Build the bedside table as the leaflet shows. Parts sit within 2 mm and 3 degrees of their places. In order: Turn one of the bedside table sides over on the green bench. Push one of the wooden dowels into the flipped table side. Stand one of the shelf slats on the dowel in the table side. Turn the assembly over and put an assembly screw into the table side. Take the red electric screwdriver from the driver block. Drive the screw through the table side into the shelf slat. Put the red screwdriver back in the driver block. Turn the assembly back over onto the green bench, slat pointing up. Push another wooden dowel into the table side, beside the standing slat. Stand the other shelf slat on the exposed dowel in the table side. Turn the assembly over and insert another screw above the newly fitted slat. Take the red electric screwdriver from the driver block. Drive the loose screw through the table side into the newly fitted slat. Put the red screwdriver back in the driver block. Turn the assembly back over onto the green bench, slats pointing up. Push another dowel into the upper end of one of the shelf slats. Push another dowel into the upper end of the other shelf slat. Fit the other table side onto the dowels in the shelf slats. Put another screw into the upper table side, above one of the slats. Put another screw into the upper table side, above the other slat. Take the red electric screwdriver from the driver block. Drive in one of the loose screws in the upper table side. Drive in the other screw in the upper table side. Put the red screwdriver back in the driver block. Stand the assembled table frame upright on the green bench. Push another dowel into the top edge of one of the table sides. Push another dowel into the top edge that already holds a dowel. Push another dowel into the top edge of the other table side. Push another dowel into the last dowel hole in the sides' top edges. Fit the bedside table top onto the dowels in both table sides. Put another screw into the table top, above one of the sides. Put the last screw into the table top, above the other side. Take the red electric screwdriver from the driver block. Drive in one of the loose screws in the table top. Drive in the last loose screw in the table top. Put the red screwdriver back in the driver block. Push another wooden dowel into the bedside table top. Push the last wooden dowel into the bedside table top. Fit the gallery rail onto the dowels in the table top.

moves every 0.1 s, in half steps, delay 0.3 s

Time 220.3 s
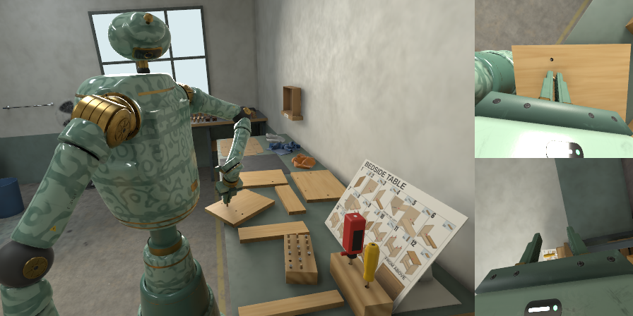C519 R445655330591500458500600501050e393582354 L479648524480591538589500546006e502556560

L500500500500500500510
L500500500500500500509
hold
L500498500
L500496500
L499482502
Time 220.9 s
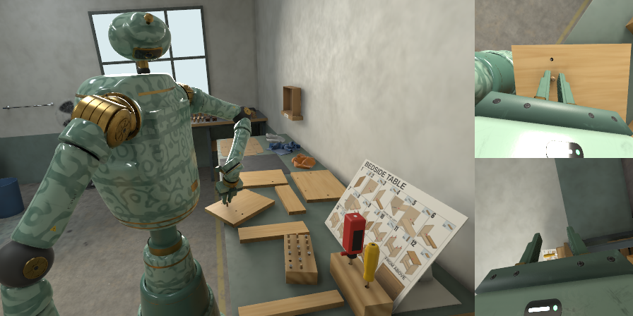C519 R445655330591500458500600501050e393582354 L479648523480590538589500546015e502556560

L499470502
L499478502
hold
hold
